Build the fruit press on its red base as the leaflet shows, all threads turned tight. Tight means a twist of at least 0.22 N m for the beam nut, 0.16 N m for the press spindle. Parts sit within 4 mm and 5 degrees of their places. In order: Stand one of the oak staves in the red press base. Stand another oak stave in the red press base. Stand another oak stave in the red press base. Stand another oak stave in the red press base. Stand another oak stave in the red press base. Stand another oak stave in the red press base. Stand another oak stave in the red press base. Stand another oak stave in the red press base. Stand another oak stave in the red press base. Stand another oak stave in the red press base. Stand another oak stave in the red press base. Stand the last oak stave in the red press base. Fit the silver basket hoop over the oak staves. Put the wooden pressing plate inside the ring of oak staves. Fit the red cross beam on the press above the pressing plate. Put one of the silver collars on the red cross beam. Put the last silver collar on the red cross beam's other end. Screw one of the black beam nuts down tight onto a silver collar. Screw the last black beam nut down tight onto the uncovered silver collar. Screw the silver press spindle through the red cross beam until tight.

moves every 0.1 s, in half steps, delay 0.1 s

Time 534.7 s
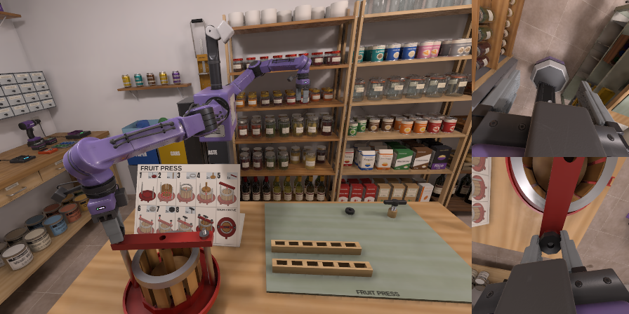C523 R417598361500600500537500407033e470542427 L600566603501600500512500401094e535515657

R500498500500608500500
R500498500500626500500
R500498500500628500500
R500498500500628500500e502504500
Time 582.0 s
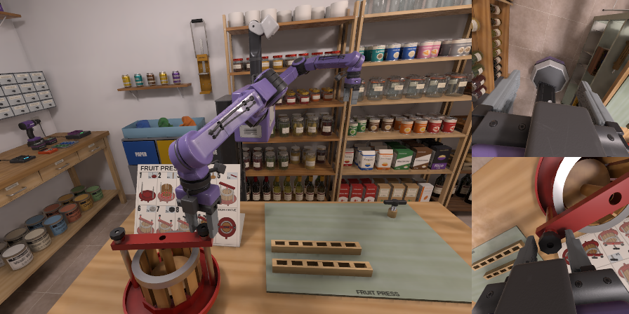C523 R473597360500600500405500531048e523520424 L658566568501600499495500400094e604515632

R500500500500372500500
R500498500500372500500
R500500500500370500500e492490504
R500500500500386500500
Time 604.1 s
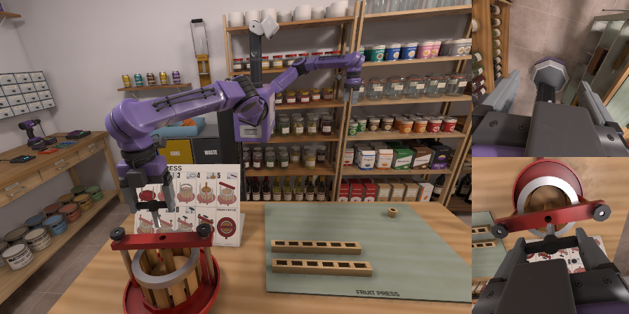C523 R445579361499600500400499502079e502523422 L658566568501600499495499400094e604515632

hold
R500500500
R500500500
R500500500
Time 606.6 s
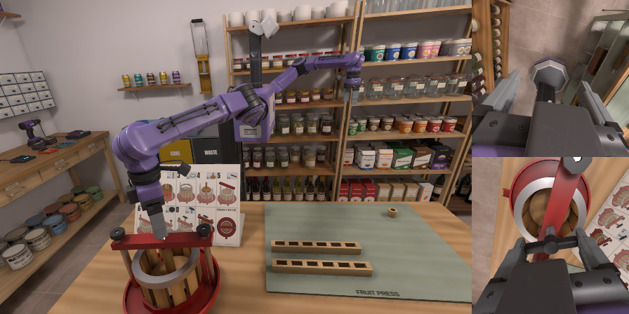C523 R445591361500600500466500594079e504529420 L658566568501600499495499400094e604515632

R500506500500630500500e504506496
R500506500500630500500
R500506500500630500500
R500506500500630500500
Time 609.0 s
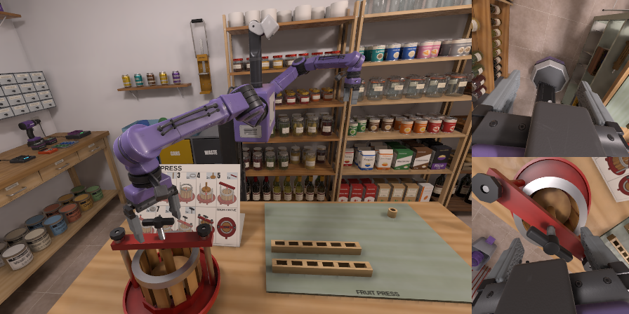C523 R446592360500600500556500583094e505529420 L658566568501600500495500400094e604515632

R500500502500372500500
R500500500500372498500
R500500500500370500500e500502498
R500500500500370500500
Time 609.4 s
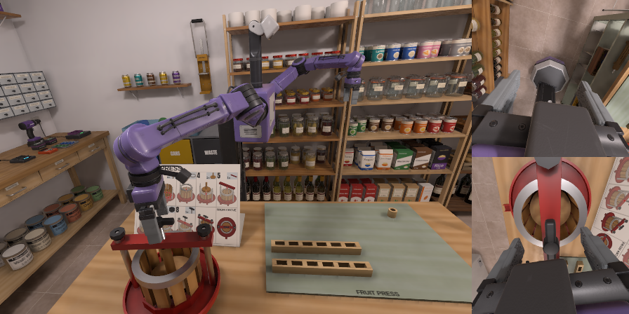C523 R446592361500600500477500597094e505529420 L658566568501600499495500400094e604515632

R500500500500372500500
R500500500500372500500
R500500502500376500500
R500500502500394500500e502502500
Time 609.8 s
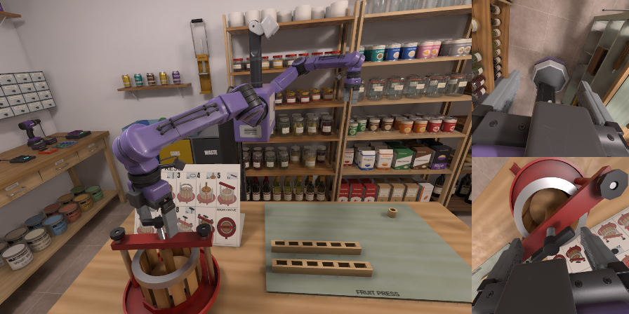C523 R445592361500600500412501547094e504529420 L658566568501600500495500400094e604515632

R500500500500420500500
R500500500500454500500
hold
hold
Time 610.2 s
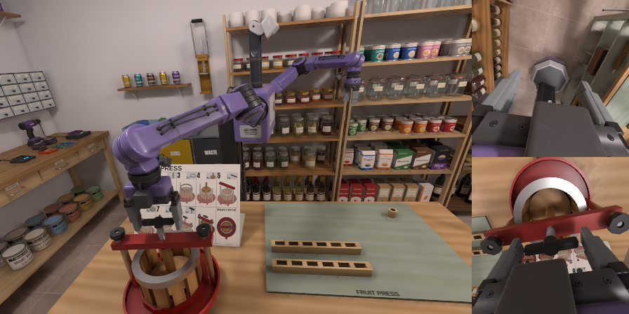C523 R446592361501600500400501503094e504529420 L658566568501600499495500400094e604515632

R500500500500500500475
hold
hold
hold
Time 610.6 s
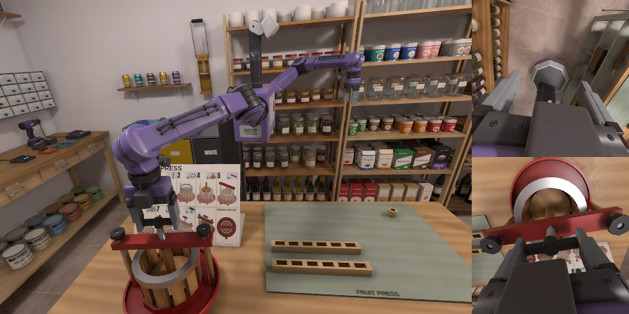C523 R446592361501600500400501502080e504529420 L658566568501600499495500400094e604515632

R500500500500508500500
R500500500500548500500
R500500500500590500500
R500500500500620500500
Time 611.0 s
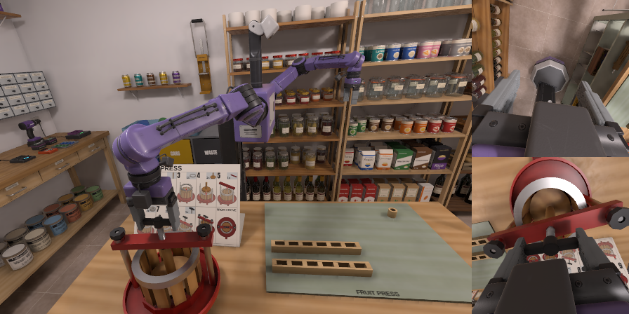C523 R446592361501600500402501520079e504529420 L658566568501600499495500400094e604515632

R500500500500626500500e504504498
R500500500500628500500
R500500500500628500500
R500500500500628500500
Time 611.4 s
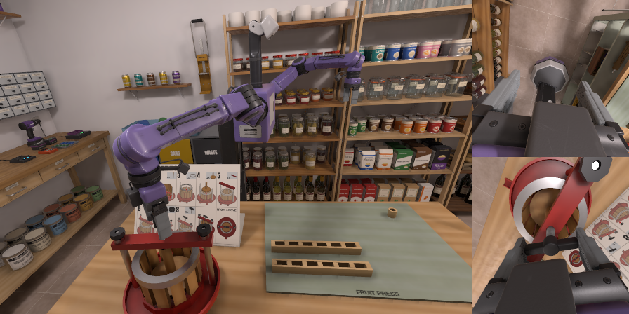C523 R445592361500600499447501585079e505529420 L658566568501600499495500400094e604515632

R500500500500628500500
R502500500500628500500e504502498
R502500500500630500500
R502500500500630500500
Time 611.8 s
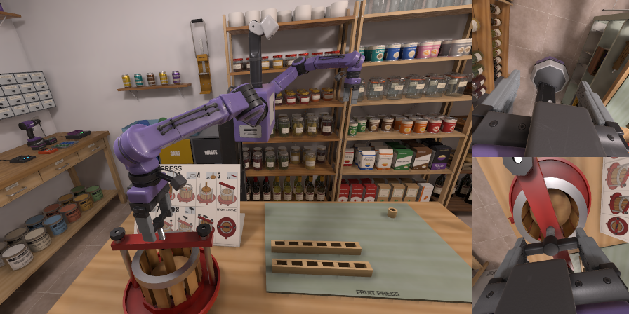C523 R445592361500600499528501596079e505529420 L658565568501600499495499400094e604515632

R502500498500628500500
R500500498500628500500e500506498
R500500498500624500500
R500500498500606500500
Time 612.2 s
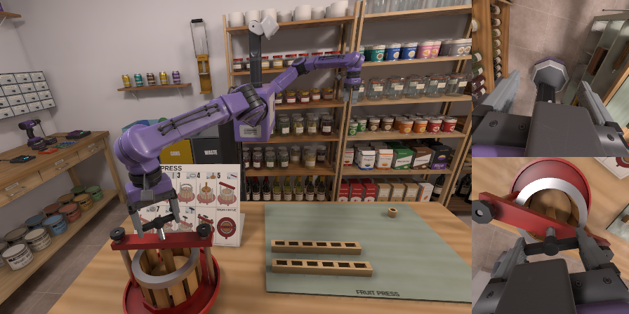C523 R445592361499600500590501544079e505529420 L658566568501600499495499400094e604515632

R500500498500580500500
R500500498500546500500
hold
hold
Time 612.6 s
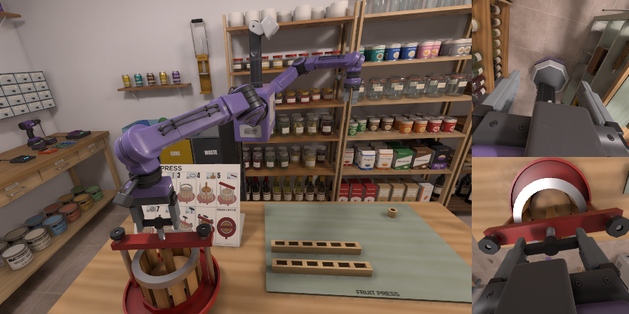C523 R445592361499600500600501498079e505529419 L658566568501600499495499400094e604515632

hold
R500500498500500500515
hold
hold
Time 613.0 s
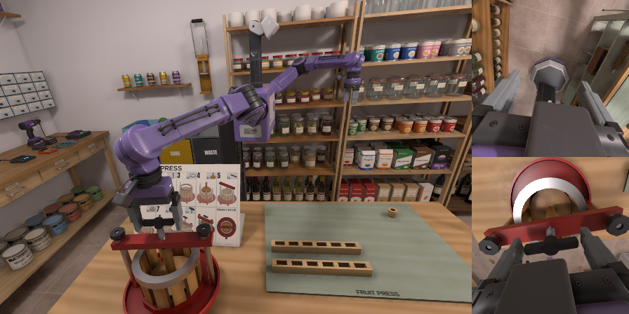C523 R446592361499600500600501497094e505529419 L658566568501600499495499400094e604515632

hold
R500498500500492500500
R500498500500452500500
R500500500500410500500e502502500
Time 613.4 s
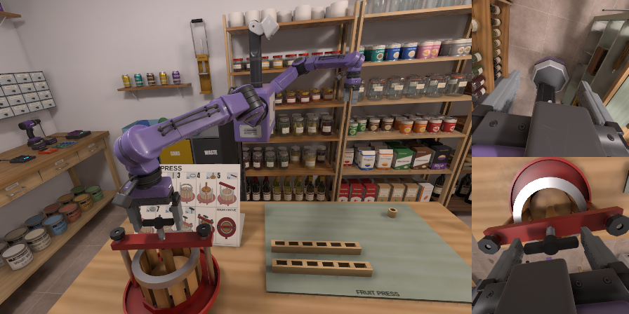C523 R445592361499600500600501501094e505529419 L658566568501600499495500400094e604515632

R500500500500380500500
R500500500500374500500
R500498500500372498500e498502500
R500498502500372500500
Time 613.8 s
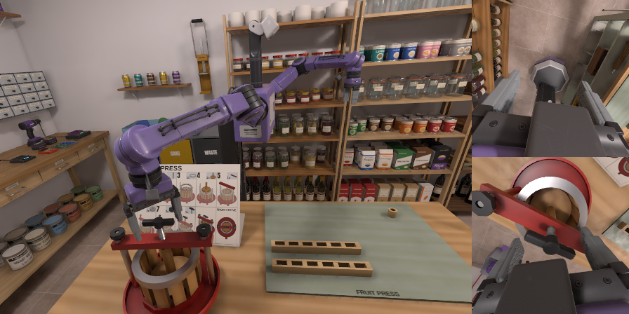C523 R446592360500600500572501569094e505529420 L658566568501600500495500400094e604515632

R500500502500370500500
R500500502500370500500
R500500500500372500500
R500500500500372500500e498504498
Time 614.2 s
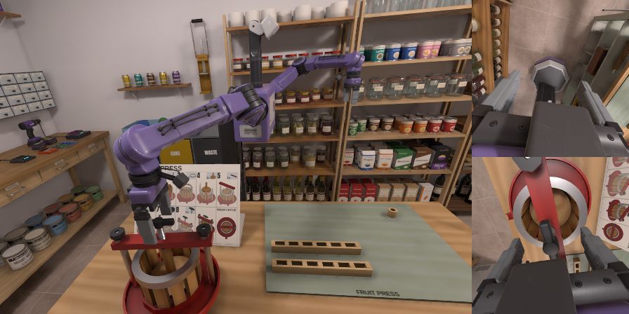C523 R446592361500600499497501600094e505529420 L658566568501600499495500400094e604515632

R500500500500372500500
R500500502502372500500
R500498500500372500500
R500500500500376500500
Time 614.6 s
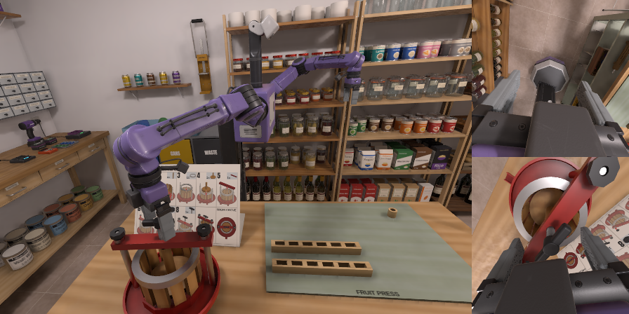C523 R446592361500600500424500565094e505529420 L658566568501600499495500400094e604515632

R500500500500394500500e500504498
R500500500500420500500
R500500500500454500500
hold
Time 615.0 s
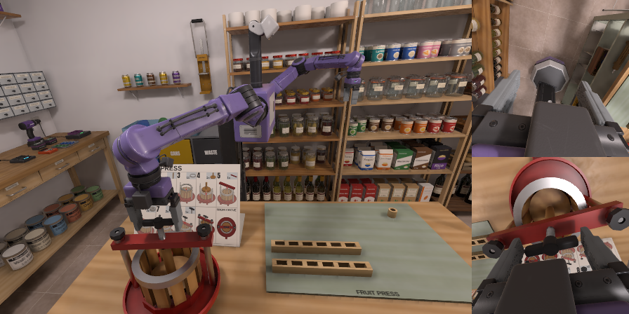C523 R445592361500600500400500506094e504529420 L658566568501600499495500400094e604515632

hold
R500498502500500500475
hold
hold
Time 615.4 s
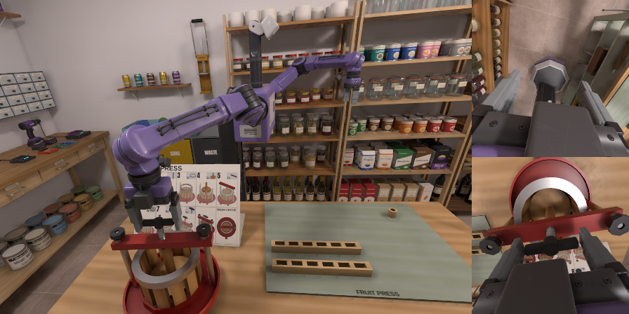C523 R446592361501600500400501502079e504529420 L658566568501600499495500400094e604515632

hold
R500500500500508500500
R500500500500546500500
R500500500500590500500
R500500500500620500500
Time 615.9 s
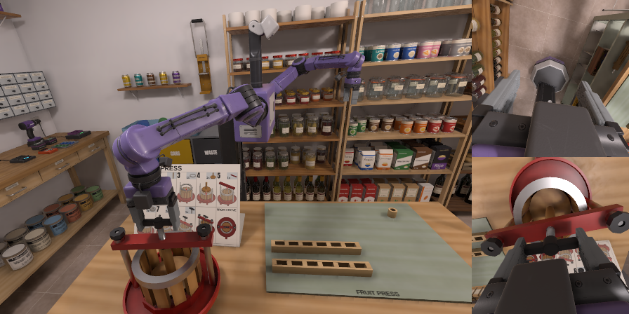C523 R446592361501600500401501511079e504529420 L658566568501600499495500400094e604515632

R500500500500628500500
R500500500500628500500e506506498
R500500500500628500500
R500500500500628500500
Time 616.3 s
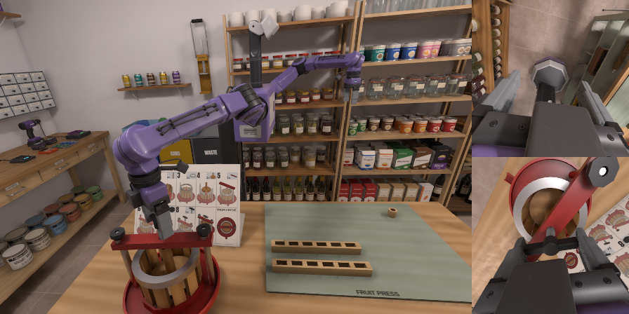C523 R445592361500600500439501579079e504529420 L658566568501600499495500400094e604515632

R502500500500628500500
R502500500500628500500
R502500500500628500500
R502500500500628500500e504504498
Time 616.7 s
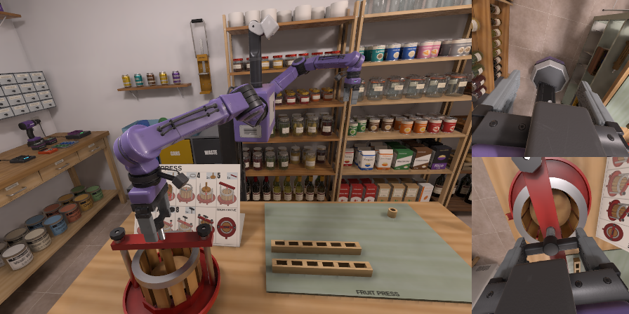C523 R445593361500600499518501598079e505529420 L658566568501600499495499400094e604515632

R500500498500628500500
R500500498500630500500
R500500498500626500500
R500500498500606500500
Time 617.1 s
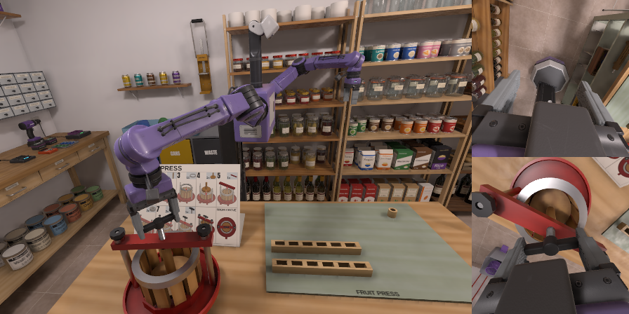C523 R445593361500600500585501553079e505529419 L658566568501600499495499400094e604515632

R500500498500580500500
R500500498500546500500
hold
hold
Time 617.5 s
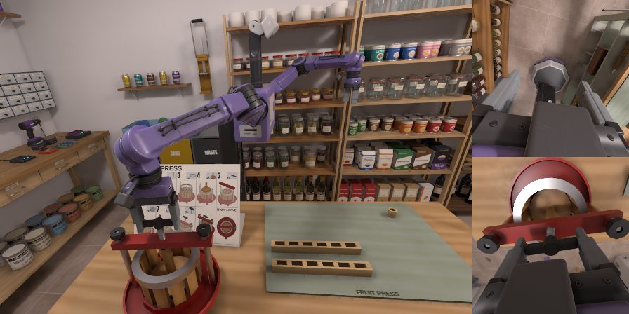C523 R445593361499600500600501499079e505529420 L658566568501600499495499400094e604515632

hold
R500500498500500500515
hold
R500500498
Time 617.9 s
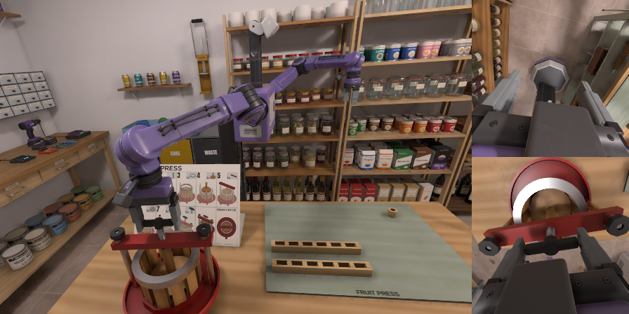C523 R446593361499600500600501497094e505529420 L658566568501600499495499400094e604515632

hold
R500500502500492500500e502506496
R500498502500452500500e502506496
R500500500500410500500
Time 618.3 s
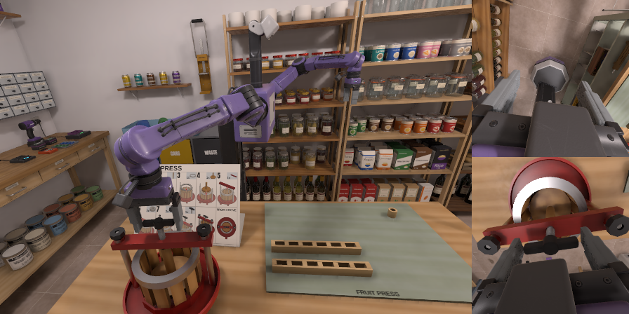C523 R445593361499600500600501501094e505529419 L658566568501600499495500400094e604515632

R500500500500380500500
R500500500500372500500
R500498500500372500500e500500500
R500498500500372500500
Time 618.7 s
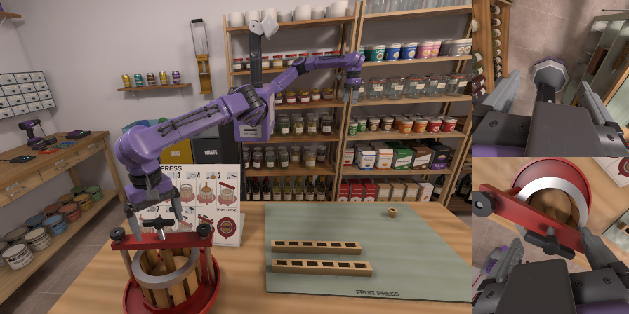C523 R445593361500600500572501569094e505529420 L658566568501600500495500400094e604515632

R500500502500372500500
R500500500500372500500
R500500500500372500500e498500500
R500500500502370500500
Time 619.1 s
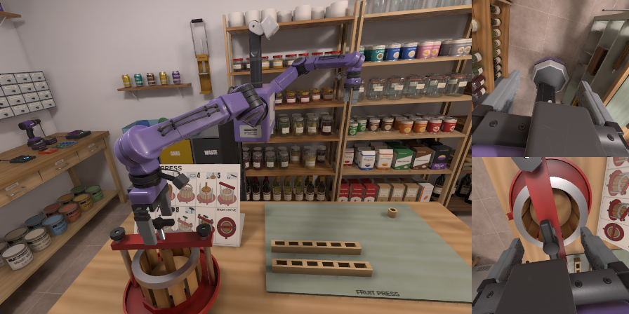C523 R446593360500600499497501600094e505529420 L658566568501600499495500400094e604515632

R500500502502370500500
R500500500500372500500e500502500
R500498500500372500500
R500500502500376500500
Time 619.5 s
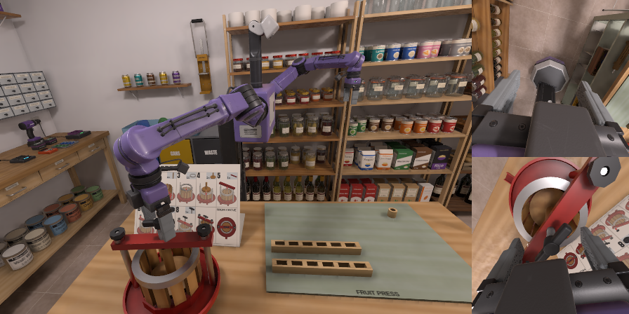C523 R446593361500600500424500565094e505529420 L658566568501600499495500400094e604515632

R500500502500394500500
R500500500500420500500
R500500500500454500500
hold
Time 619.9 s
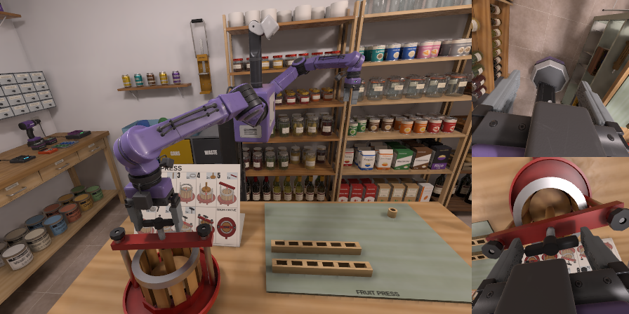C523 R446593361500600500400500506094e504529420 L658566568501600499495500400094e604515632

hold
R500498500500500500475
hold
hold
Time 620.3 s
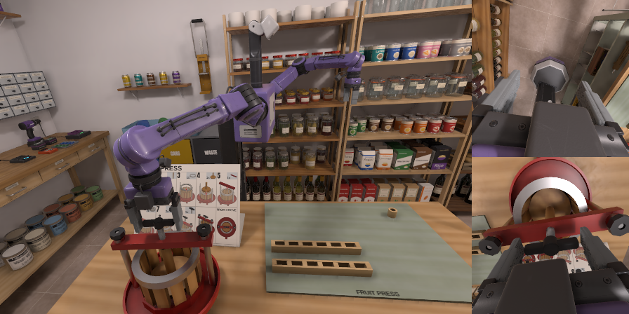C523 R446593361500600500400500502080e504528420 L658566568501600500495500400094e604515632

hold
R500500500500508500500
R500500500500548500500e504506498
R500500500500590500500
R500500500500620500500
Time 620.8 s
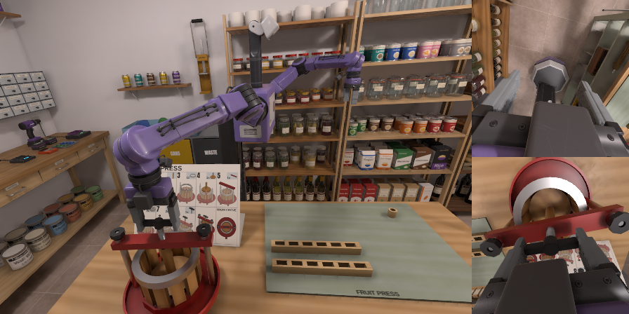C523 R446593361500600500401500512079e504529420 L658566568501600499495500400094e604515632

R500500500500626500500
R500500500500628500500
R500500500500628500500e504504498
R500500500500630500500
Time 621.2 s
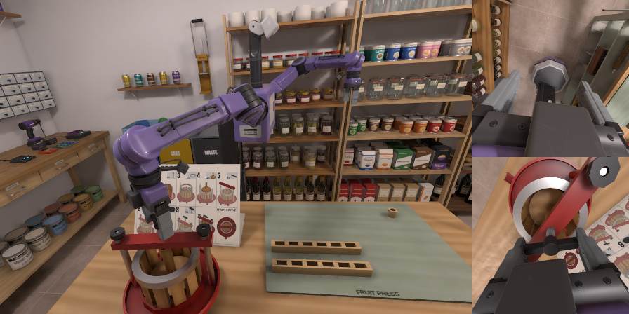C523 R445593361500600500439500579079e504529420 L658566568501600499495500400094e604515632

R502500500500628500500
R502500500500628500500
R502500500500628500500
R500500500500628500500e502506498
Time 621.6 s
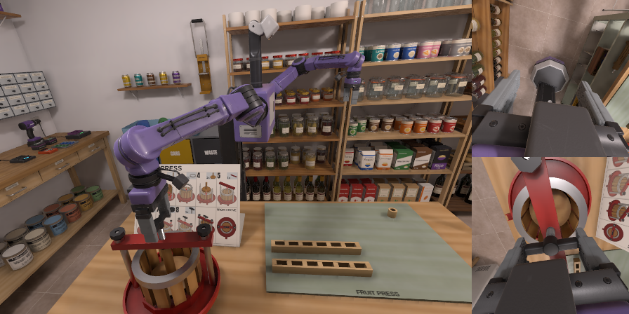C523 R445593361500600500518500598079e505529420 L658566568501600499495500400094e604515632

R500500498500628500500
R500500498500628500500
R500500498500626500500
R500500498500606500500
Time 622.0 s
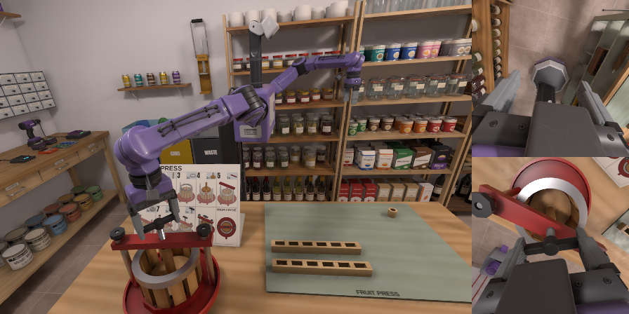C523 R445593361500600500585500553079e505530419 L658566568501600499495499400094e604515632

R500500498500580500500
R500500498500546500500
hold
hold
